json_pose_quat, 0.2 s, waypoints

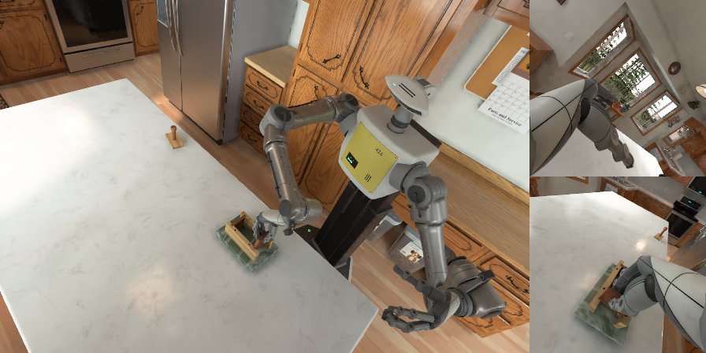R 605 85 1054, 16 17 -97, 41 -91 -9, 7, tips 17 40 135, 25 64 134, 6 63 132, -12 61 131. L 501 457 1361, 56 -83 -4, -83 -55 -6, 104, tips 9 10 133, 25 -112 135, 7 -113 135, -11 -113 131. Base. Camera 989 485 1959, -43 -54 -73, -87 45 18
{"right": {"position": [0.605, 0.085, 1.054], "rotation": [0.069, -0.972, -0.204, -0.098], "gripper": 0.007, "thumb": [0.017, 0.040, 0.135], "index": [0.025, 0.064, 0.134], "middle": [0.006, 0.063, 0.132], "ring": [-0.012, 0.061, 0.131]}, "left": {"position": [0.501, 0.457, 1.361], "rotation": [0.308, 0.627, -0.358, 0.619], "gripper": 0.104, "thumb": [0.009, 0.010, 0.133], "index": [0.025, -0.112, 0.135], "middle": [0.007, -0.113, 0.135], "ring": [-0.011, -0.113, 0.131]}, "base": [0.000, 0.000, 0.000]}

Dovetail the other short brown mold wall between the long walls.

{"right": {"position": [0.607, 0.086, 1.050], "rotation": [0.067, -0.973, -0.204, -0.084], "gripper": 0.000, "thumb": [0.020, 0.054, 0.130], "index": [0.025, 0.058, 0.132], "middle": [0.006, 0.060, 0.131], "ring": [-0.011, 0.056, 0.129]}, "left": {"position": [0.502, 0.457, 1.361], "rotation": [0.307, 0.627, -0.358, 0.620]}}
